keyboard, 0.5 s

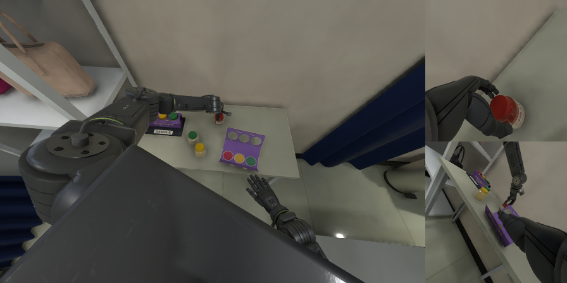R 185 652 95, -9 97 23, -35 -24 90, 25, tips 46 87 62, 22 121 81, 3 129 86, -15 122 82, -33 103 71. L 38 660 546, 0 100 0, -26 0 -97, 59, tips 13 -4 104, 20 -75 105, 5 -75 105, -8 -33 56, -18 -33 50. Base. Head 30 61. Camera 1490, 0 87 49, 100 0 0

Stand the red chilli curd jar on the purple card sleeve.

L> x34 thumb 0 -16 0 index 0 16 0 middle 0 15 0
